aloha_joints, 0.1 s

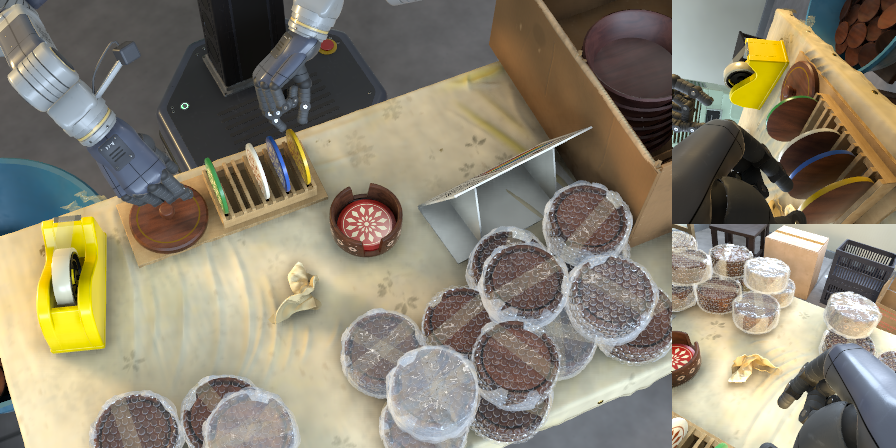R joints 68 76 -58 78 91 -78 10, 547 -357 181, -2 46 -89, 100 4 0, 19, tips 15 23 125, 15 71 126, 6 43 75, -10 41 66, -21 39 59. L joints -15 51 -33 89 33 -82 -46, 490 -155 124, 53 -4 -85, 8 100 0, 9, tips 15 -30 124, 15 -63 126, 6 -44 74, -10 -40 66, -21 -39 59. Torso joints 425. Camera 1364 -508 1408, -46 22 -86, 46 89 -2
[-0.259, 0.897, -0.575, 1.545, 0.582, -1.438, -0.803, 0.09, 0.015, -0.030, 0.124, 0.015, -0.063, 0.126, 0.006, -0.044, 0.074, -0.010, -0.040, 0.066, -0.021, -0.039, 0.059, 1.194, 1.320, -1.017, 1.355, 1.581, -1.361, 0.166, 0.20, 0.015, 0.023, 0.125, 0.015, 0.071, 0.126, 0.006, 0.043, 0.075, -0.010, 0.041, 0.066, -0.021, 0.039, 0.059, 0.425]

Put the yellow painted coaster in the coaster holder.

[-0.254, 0.873, -0.581, 1.545, 0.573, -1.417, -0.811, 0.10, 0.015, -0.030, 0.124, 0.015, -0.064, 0.126, 0.006, -0.044, 0.074, -0.010, -0.040, 0.066, -0.022, -0.039, 0.059, 1.194, 1.321, -1.017, 1.355, 1.581, -1.361, 0.167, 0.20, 0.015, 0.023, 0.124, 0.015, 0.071, 0.126, 0.006, 0.043, 0.074, -0.010, 0.041, 0.066, -0.021, 0.039, 0.059, 0.425]
